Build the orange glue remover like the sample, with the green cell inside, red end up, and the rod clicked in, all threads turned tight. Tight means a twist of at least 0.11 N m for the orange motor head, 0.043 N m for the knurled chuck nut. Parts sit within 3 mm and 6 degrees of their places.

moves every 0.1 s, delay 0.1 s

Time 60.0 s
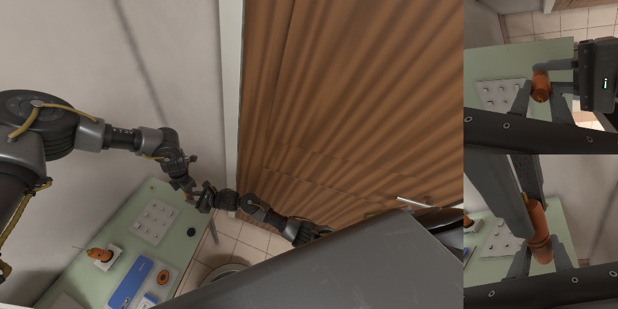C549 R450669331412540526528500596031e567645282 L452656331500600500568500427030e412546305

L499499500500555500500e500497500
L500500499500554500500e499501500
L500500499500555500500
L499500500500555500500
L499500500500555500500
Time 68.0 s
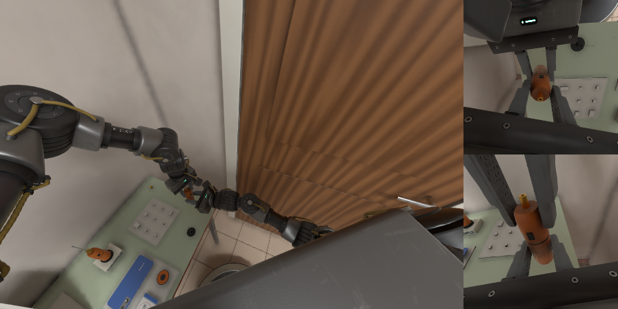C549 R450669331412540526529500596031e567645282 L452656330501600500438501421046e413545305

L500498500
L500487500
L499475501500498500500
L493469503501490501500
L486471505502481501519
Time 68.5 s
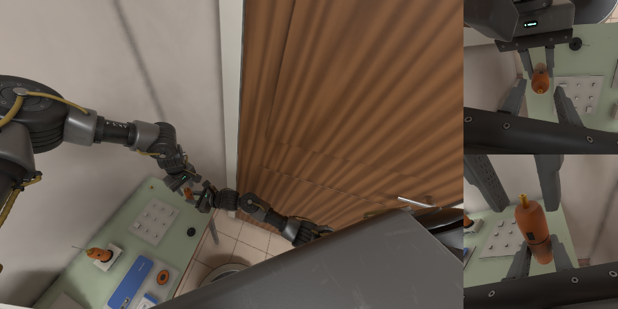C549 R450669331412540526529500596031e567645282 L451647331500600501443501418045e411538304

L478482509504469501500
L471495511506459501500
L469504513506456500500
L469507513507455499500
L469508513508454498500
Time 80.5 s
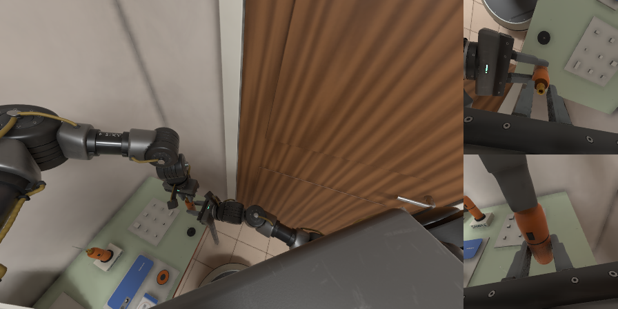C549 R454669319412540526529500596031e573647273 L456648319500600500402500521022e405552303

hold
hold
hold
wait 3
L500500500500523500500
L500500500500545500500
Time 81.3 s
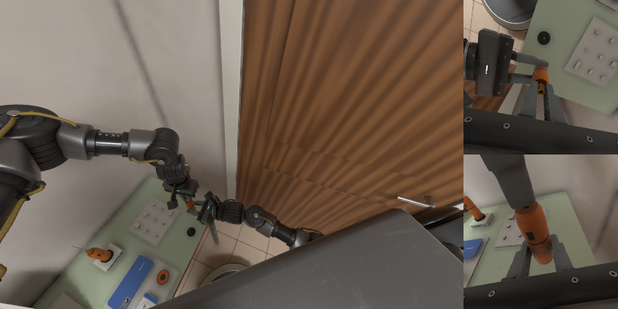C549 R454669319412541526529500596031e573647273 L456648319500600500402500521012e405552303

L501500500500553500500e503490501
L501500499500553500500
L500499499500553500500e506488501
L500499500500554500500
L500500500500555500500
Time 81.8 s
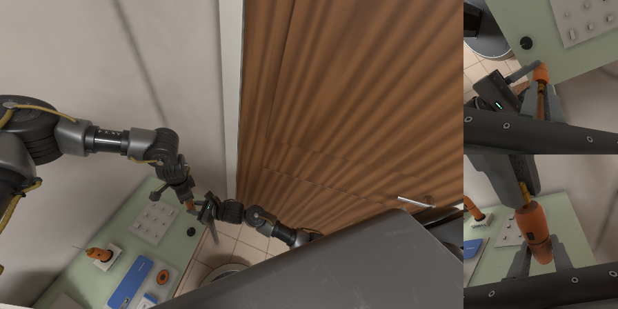C549 R454669319412540526529500596031e573646273 L456648319500600500466500594012e407546304

L500500500500555500500e507489501
L500500500500554500500
L500500499500554501500
L500500499501553501500
L500500500500554500500e507487500
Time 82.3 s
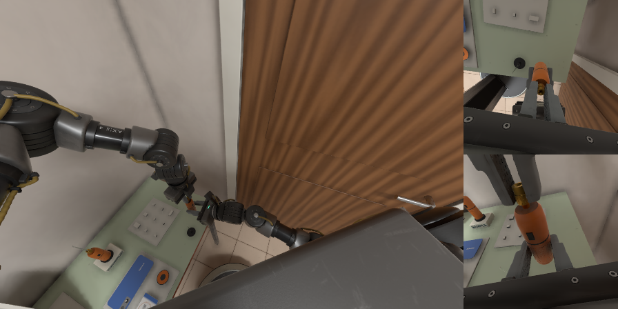C549 R454669319412540526529500596031e573647273 L456649319500600500554500584012e410542304

L500500500500554500500
L500499500500554500500
L500499500500554500500e501497500
L500500500500553500500
L500500500500553500500e498501500
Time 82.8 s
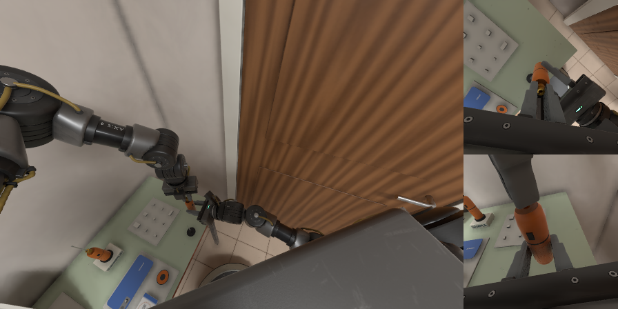C549 R454668319412540526529500596031e572646273 L456648319500600500599500490012e413537304

L500500500500554501500e497502500
L500500500501554500500
L500500500500554500500e499501500
L500500500500554501500
L500500500500554500500e501497500
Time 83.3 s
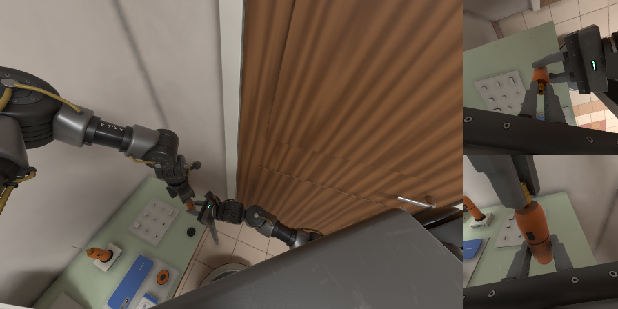C549 R454668319412540526529500596031e573647273 L456648319500600500554500416012e413537304

L500500500500554500500e498501500
L500500500501554500500
L500500500501553500500e500500500
L500500499500554501500e500501500
L500500500500554501500
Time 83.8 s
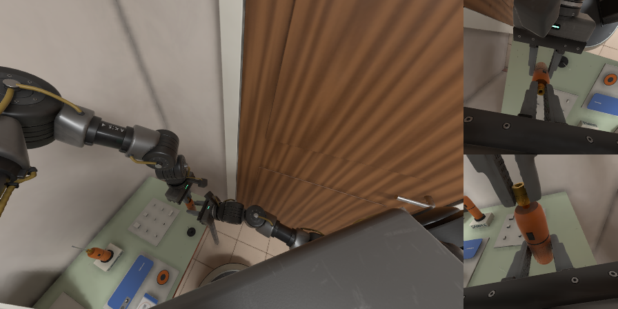C549 R454669319412540526529500596031e573647273 L456649319500600500459501409012e413537304

L500500500500551500500
L500499500500532500500
hold
L500500500500502500500
L500500500
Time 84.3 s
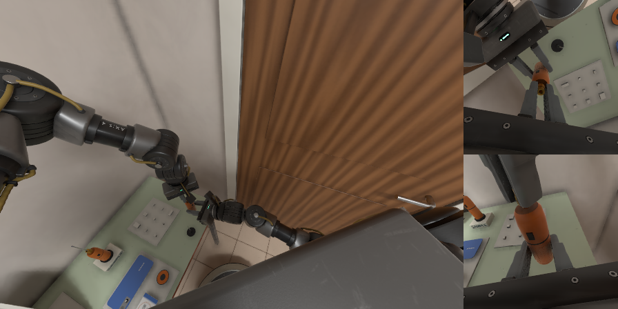C549 R454668319412540526529500596031e573647273 L456648319500600500410500456012e414535304

hold
L500500500500500500510
L500500500500500500508
hold
hold
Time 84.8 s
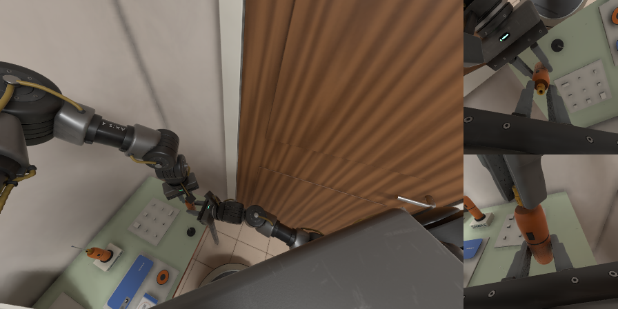C549 R454668319412540526529500596031e573647273 L456648319500600500410500457022e414535304

L500500499500496500500
L500499499500477500500
L500499500500457500500
L500500500500446500500
L500501500500444500500
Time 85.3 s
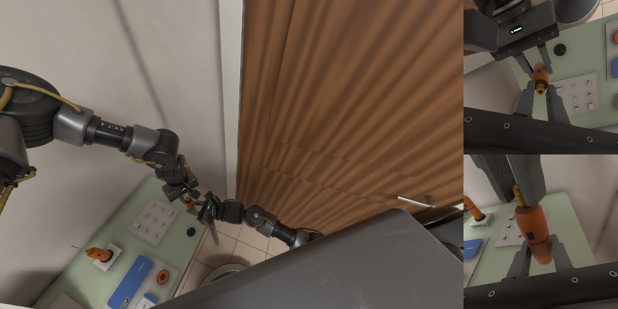C549 R454668319412540526529500596031e572647273 L456648319500600500436500423020e412538304

L500500500500444500500e495509500
L501500500500445500500
L500500500500445500500
L500500499501444500500
L500500499501445500500
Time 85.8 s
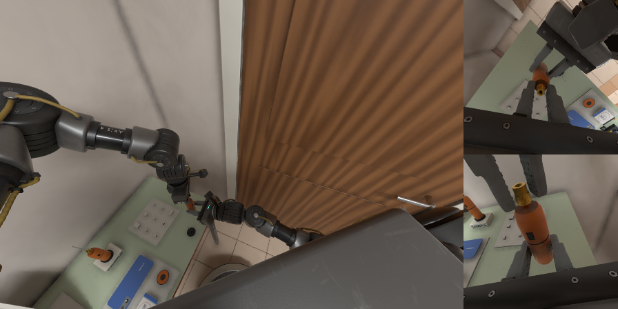C549 R454669319412540526529500596031e572647273 L456649319500600500523500403020e409543304

L500500500500445499500e496509499
L500500500500445499500
L500499500500446500500
L501500500500445500500
L501500500500445500500
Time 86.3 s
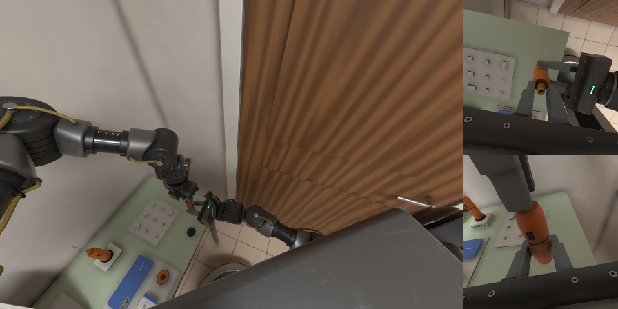C549 R454669319412540526529500596031e572647273 L456648319500600501598500479020e405550303

L500500500500444500500e498508499
L499500500500445500500
L500500500500445500500
L500500499500445500500e499503500
L500500500500445500500e501496501
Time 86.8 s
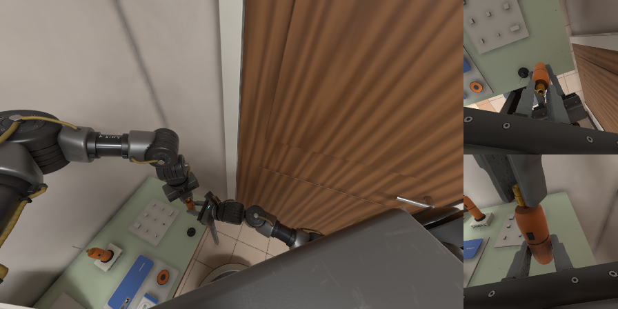C549 R454669319412540526529500596031e572647273 L456649319500600500575500566020e404555303

L500500499500445500500
L501499499500445499500e498503500
Re500496499 L500500500500444499500e500497500
L499500500500445500500
L501500500500445500500e501502501
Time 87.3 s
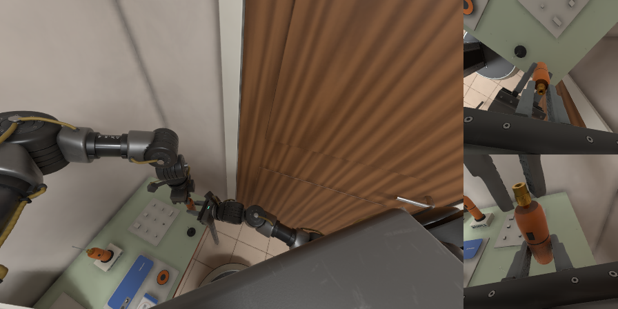C549 R454669319412540526529500596031e573647273 L456649319500600501473499596020e404555303

L501499500500445500500e501497501
L500500500500447500500e501498501
L500500499500458499500
L500500500500472499500
L499500500500486500500
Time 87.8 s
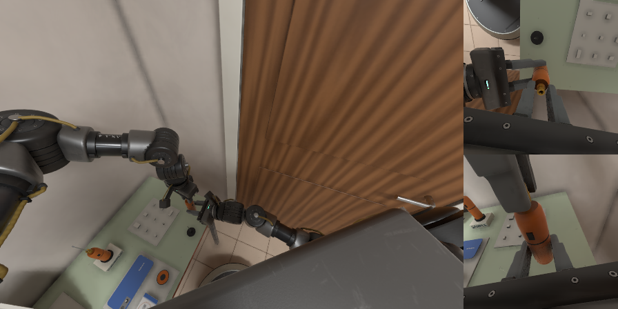C549 R454669319412540526529500596031e572647273 L456649319500600501410500544020e403554303

hold
hold
L501500499500501500480
hold
hold
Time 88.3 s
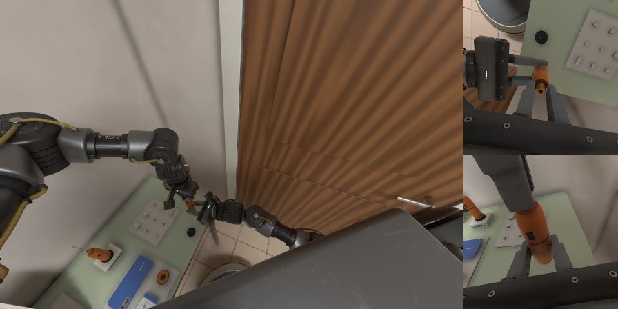C549 R454669319412540526529500596031e572647273 L456649319500600501405500532020e403555303

L500500500
hold
hold
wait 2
L500500500500522500500
L500500500500544500500e503491501
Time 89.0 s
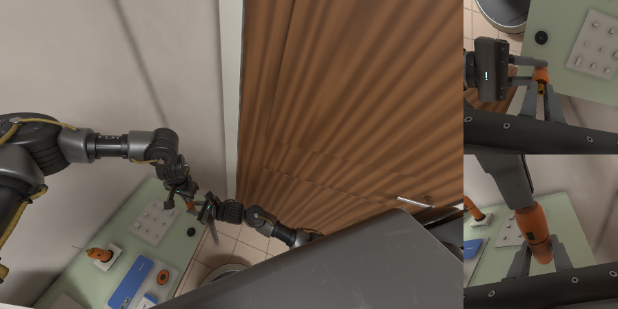C549 R454669319412540526529500596031e573647273 L456649319500600501405500533012e403555303

L500500500500552500500
L500500500500552500500
L500500500500552501500e506488502
L500500500500553501500
L500500500500553500500
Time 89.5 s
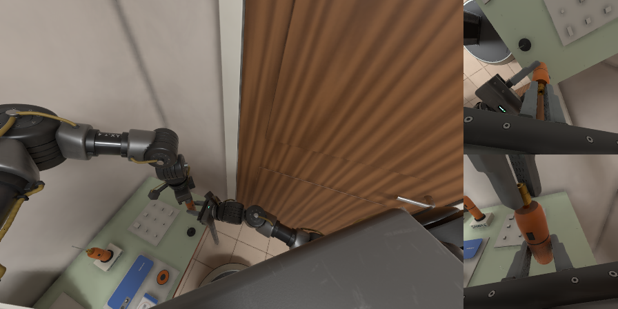C549 R454669319412540526529500596031e573647273 L456649319500600500476500597012e406549303

L501500500500553500500
L500500500501553500500e506489501
L500500500500553500500
L500500500500553500500
L500500499500553500500
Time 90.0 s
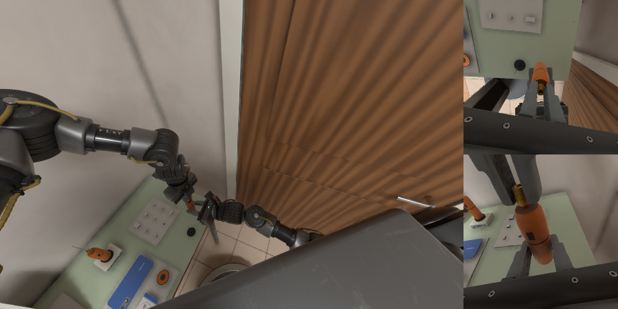C549 R454669319412540526529500596031e572647273 L456649319500600500568500574012e408544304

L500500499501553500500e508490501
L500500500501553500500
L500500500500553500500
L500500500500554501500e510490501
L500500500500553501500
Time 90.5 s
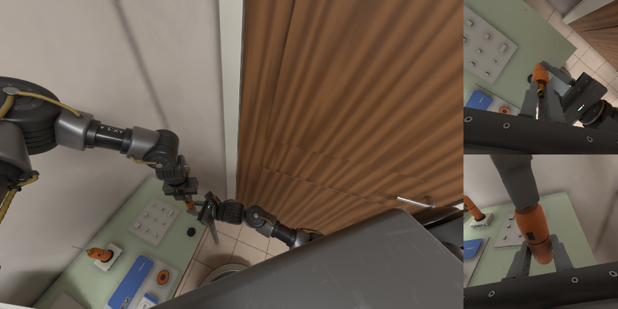C549 R454669319412540526529500596031e572647273 L456649319500600500600500494012e411540304

L500500499500553500500e503497500
L500500499500553500500
L500500499500553500500e501499500
L500500500500553500500e498503500
L500500500500553500500
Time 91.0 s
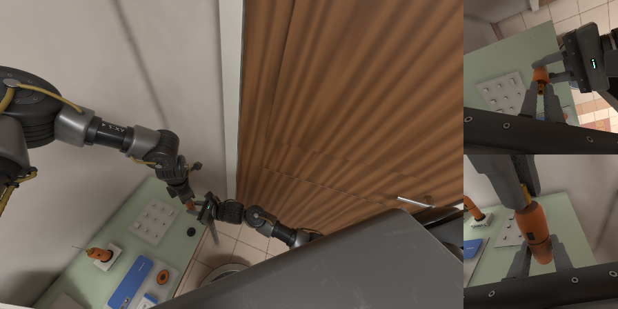C549 R454669319412540526528500596031e573647273 L456649319500600501550500414012e413537304

L500500500500553501500e499500500
L500500500500553501500
L500500500500553500500
L500500500500553500500
L500500500500553500500
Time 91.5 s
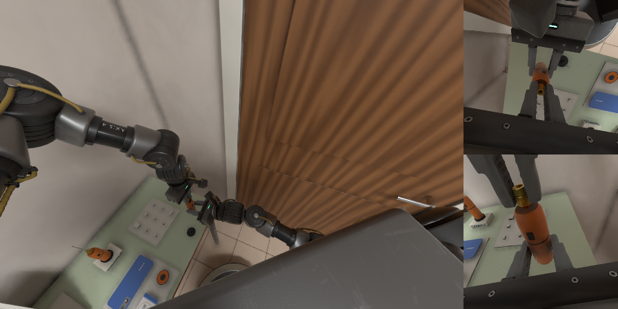C549 R454669319412540526529500596031e572647273 L456649319500600500456500410012e414536304

L500500500500549500500
L500500500500531500500
hold
hold
hold
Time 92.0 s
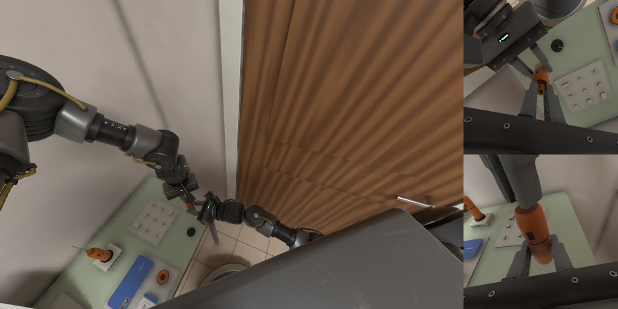C549 R454669319412540526529500596031e572647273 L456649319500600500410500457012e417533304

L500500500501500500510
L500500500501500500508
hold
hold
hold
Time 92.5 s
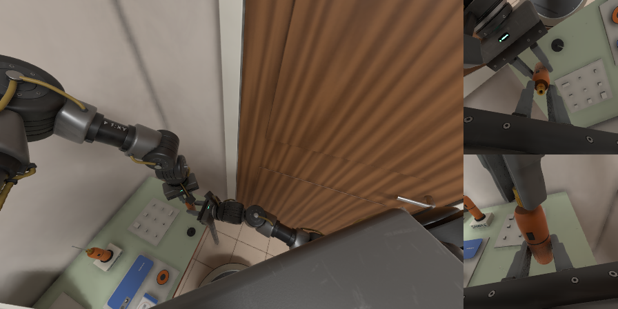C549 R454669319412540526529500596031e572647273 L456649319500600501410501457020e417533304

hold
L500500500500488500500
L500500500500466500500
L500500500500450500500
L500500499500445500500
L500499499500445500500
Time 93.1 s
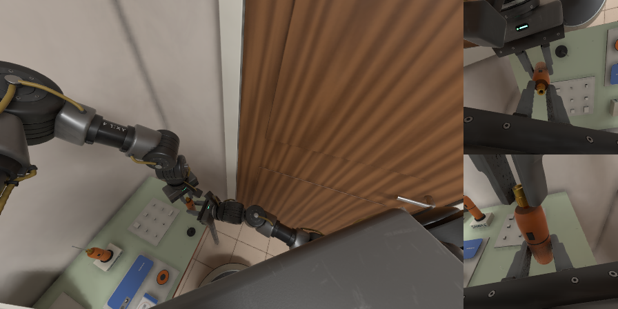C549 R454669319412540526529500596031e572647273 L456649319500600501435500424020e414536304

L500500500500446499500
L500500500500445499500e492508499
L500500500500445500500
L501500500500445500500
L500500500500445500500
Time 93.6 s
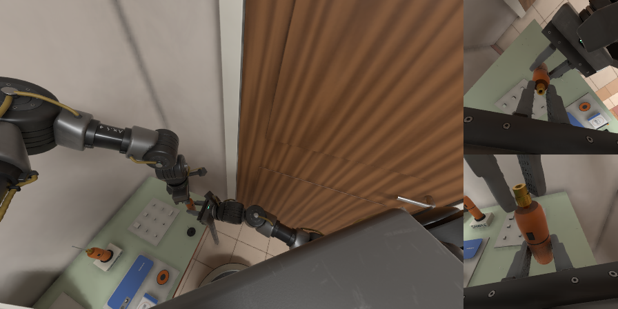C549 R454669319412541526529500596031e573647273 L456649319500600501532500405020e410541304

L500500499500444500500
L500500499500444500500
L500500500500445500500e494510499
L500500500500445500500
L500500500500445500500e495509499
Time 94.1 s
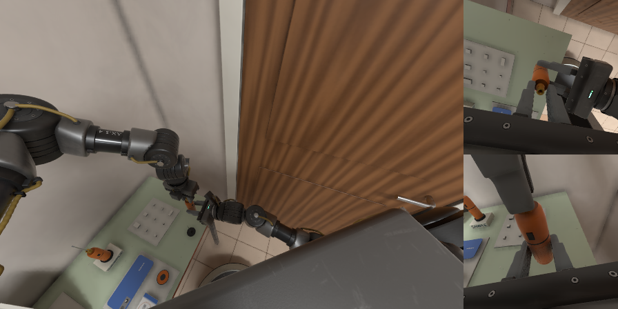C549 R454668319412541526529500596031e573647273 L456648319500600501599500488020e406548303

Re499497499 L500500500500445500500
L500500500500445500500
L501500500500445500500
L500500499500445500500
Re500500501 L500500499500445500500e497506499
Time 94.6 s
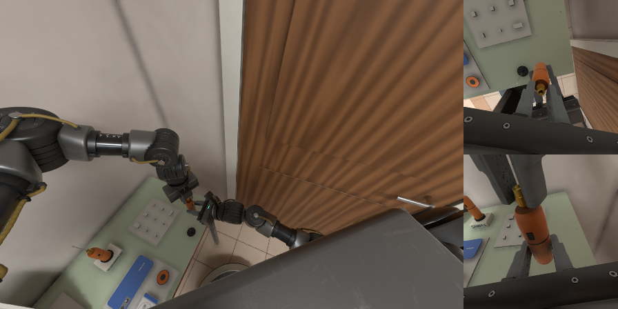C549 R454669319412540526529500596031e572647273 L457649319500600500561500579020e404555303

L500500500500445500500e501497501
L500500500500445500500e501497501
L500499500500445500500
Re500499500 L500499499500445499500e500497500
L500500500500445500500
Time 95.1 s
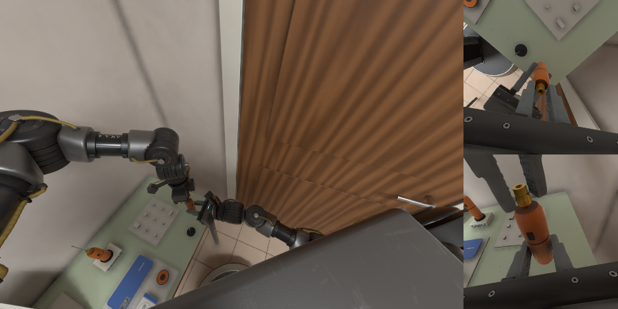C549 R454668319412540526529500596031e572646273 L456648319500600500464500593020e404554303

Re500499501 L500500500500445500500e500503500
L501500499500452500500
L500500500500465500500e501497501
L500500500500480500500e502492502
L500499500500492500500
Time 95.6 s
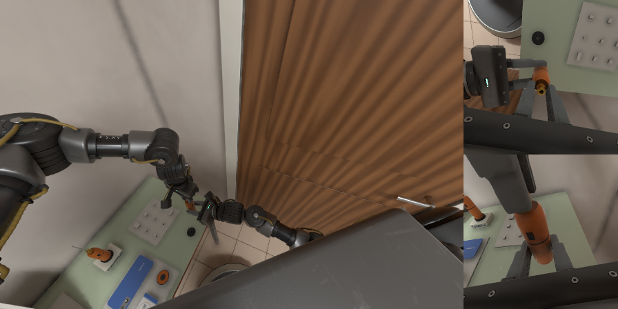C549 R454669319412541526529500596031e573646273 L456649319500600500407500537020e404554303

hold
hold
L499500500500500500480
hold
hold
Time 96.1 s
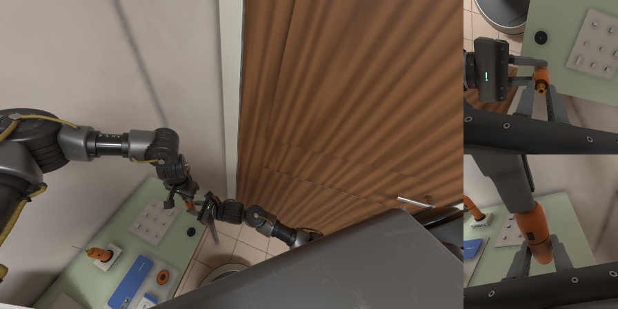C549 R454669319412540526529500596031e573646273 L456649319500600500406500534015e404553303

hold
hold
hold
L500500499500522500500
L500500499500544500500e503491501
L500500500500552500500
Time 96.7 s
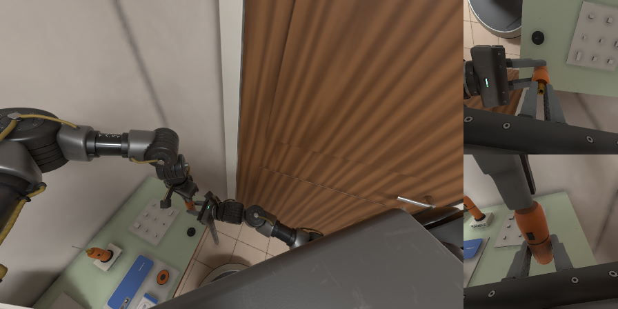C549 R454669319412541526528500596031e573646273 L456649319500600500415500553012e404553303

L501500500500553500500
L500500500500552500500e505490501
L500500500500553500500
L500500500500553500500
L500500499500553501500e508489502
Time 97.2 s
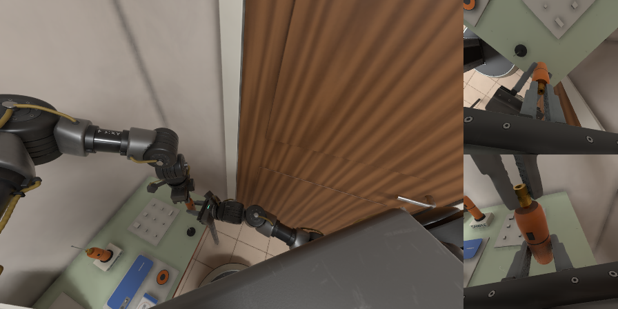C549 R454668319412541526529500596031e573646273 L456648319500600500498500600012e406547303

L500500500501553501500
L500500500500553500500e507488501
L500500500500552500500
L500500500500553500500
L500500500500553500500e508491501
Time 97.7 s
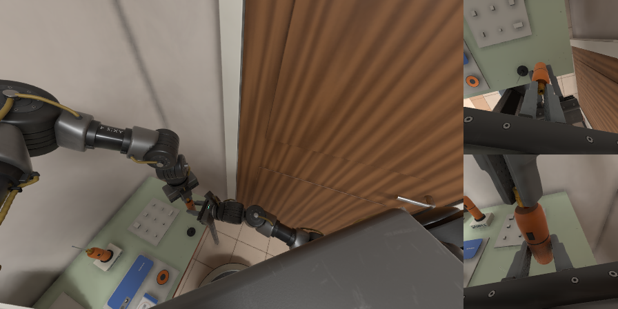C549 R454669319412541526529500596031e573646273 L456649319500600500587500549012e410541304

L500500500500553500500
L500500500501553500500
L500500499501552500500e502498500
L500500500500553500500
L500501500500553500500e502497500
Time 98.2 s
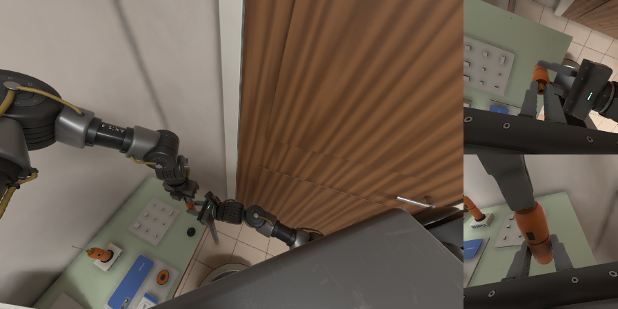C549 R454669319412540526529500596031e572646273 L456649319500600501593500464012e412538304

L500500500500553500500e499502500
L500500500500553501500
L500500500500553500500e501501500
L500500500500554500500e499502500
L500500500501553500500
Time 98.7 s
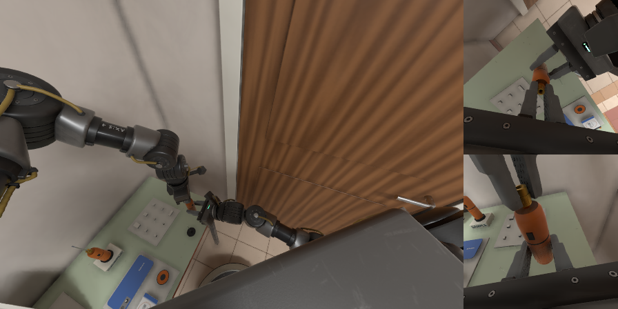C549 R454669319412540526529500596031e573646273 L456649319500600500511500401012e413538304

L500500500501553500500e500501500
L500501499500553500500
L501500500500553500500
L500500500500553501500
L501500500500550501500
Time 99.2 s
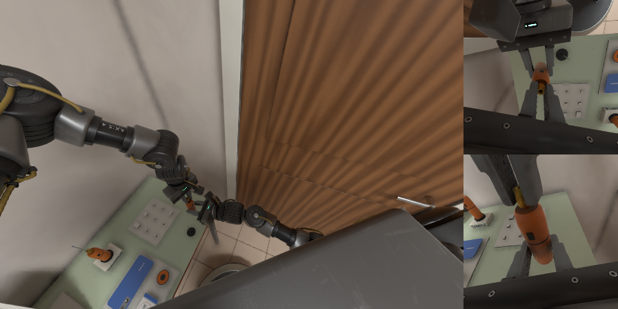C549 R454669319412540526529500596031e573646273 L456649319500600500430501428012e414536304

L500500500500531500500
L500500500500512500500
hold
hold
L500500499500499500510
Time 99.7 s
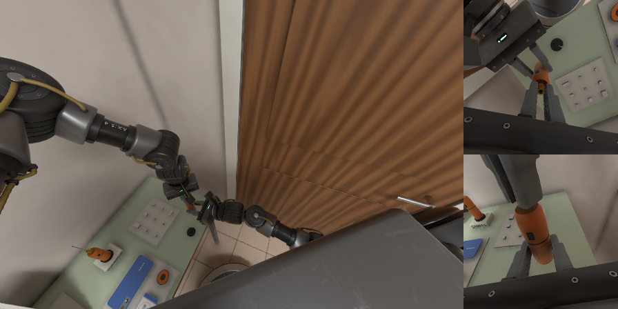C549 R454669319412540526529500596031e573646273 L456649319500600500409500459012e416534304

L501500499500500500508
L501500500500500500500
L500500500
L499500500500496500500
L500500500500480500500
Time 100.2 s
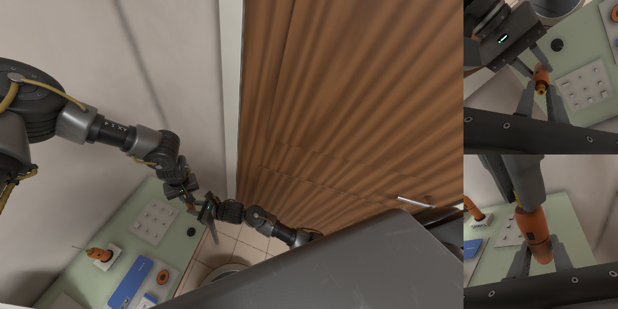C549 R454669319412540526529500596031e573646273 L456649319500600500410500457020e416534304

L500500500500461500500
L500500500500452500500
L500500500500451500500
L500500499500451500500
L500500499500451500500
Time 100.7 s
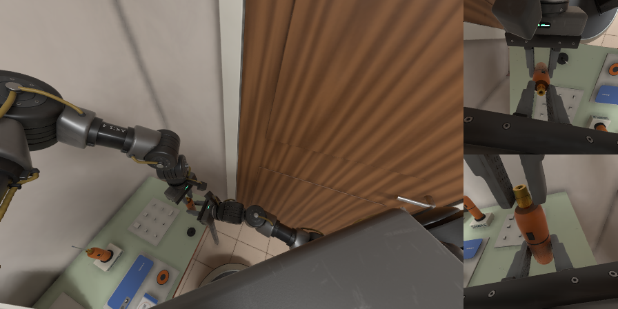C549 R454669319412540526529500596031e573646273 L456649319500600500462500408020e413538304

L500500500501451500500e493506499
L500500500501451500500
L500499500500450500500
L500499500500451499500
L500500500500451499500
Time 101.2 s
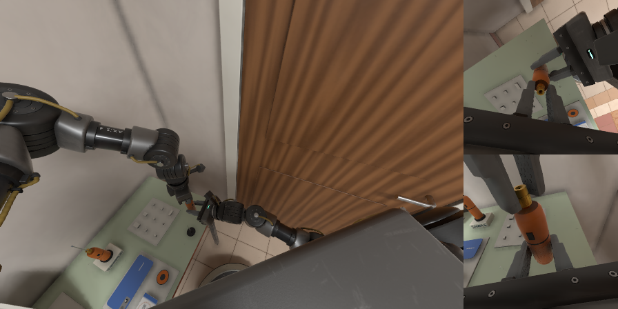C549 R454668319412540526529500596031e573646273 L456648319500600500558500419020e408544304

L500500499500453500500
L500500499500463500500e499505500
L500500500500475500500
L500500500500487500500
hold
